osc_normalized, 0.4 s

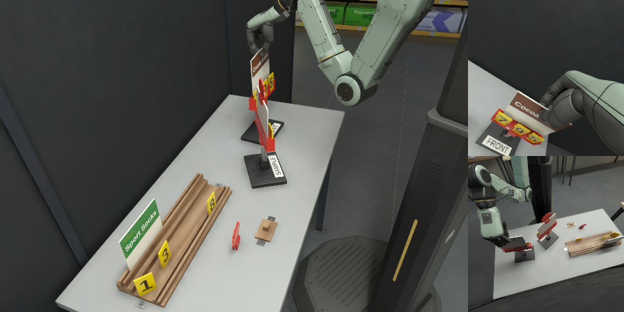R 567 50 343, 8 -2 -100, 92 39 7, 0, tips 19 45 148, 30 62 150, 7 63 149, -14 52 67. Base. Camera -335 878 843, 63 -48 -62, -64 -77 -6

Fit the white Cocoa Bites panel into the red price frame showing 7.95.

[-0.011, 0.010, -0.027, -0.013, -0.022, -0.050, 1.00, 0.000, 0.000, 0.000, 0.000, 0.000, 0.000, 0.000, 0.000, 0.000, 0.000, 0.000, 0.000, 0.000, 0.000, 0.000]
